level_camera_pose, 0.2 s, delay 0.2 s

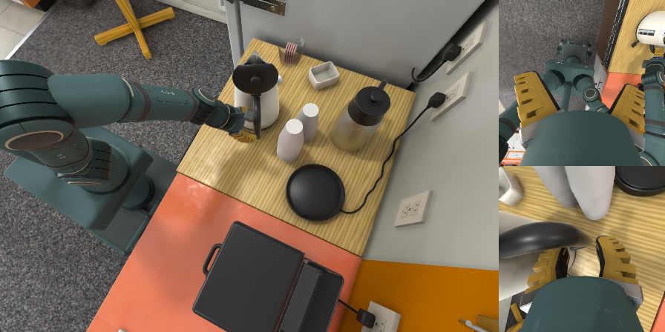R -30 691 348, 61 79 10, -4 15 -99, 42. L -408 310 571, 0 100 0, 88 0 -48, 87. Camera 814, -5 95 31, 100 5 0
R493673337561579510496515401042 L398577393500600500588500452087

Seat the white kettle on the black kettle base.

R498675337570571509498514401040
